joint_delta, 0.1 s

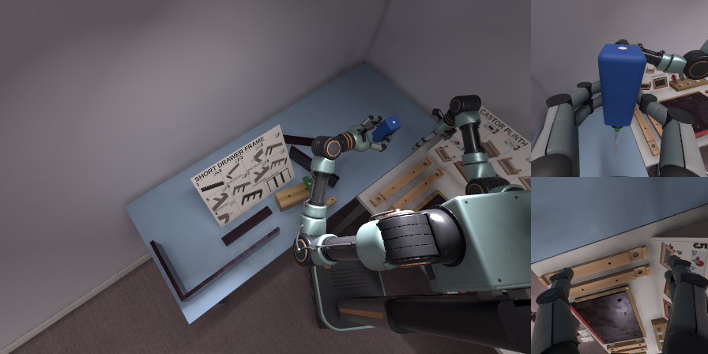R joints 26 0 82 -2 -110 74, 541 -244 187, -4 -3 -100, 27 -96 2, 126, tips 0 -75 145, 12 73 147, -12 74 147. L joints 2 26 124 92 -69 33, 457 94 440, 30 -93 -20, -95 -27 -14, 35, tips 0 26 144, 12 -26 146, -12 -26 146. Torso joints 932. Base. Camera -9 544 1195, 41 -5 -91, -10 -100 1

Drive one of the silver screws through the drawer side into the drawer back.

R500500500501500500500t500500500i500500500m500500500 L525446538425528559485t500463483i500534485m500534485 B500500500
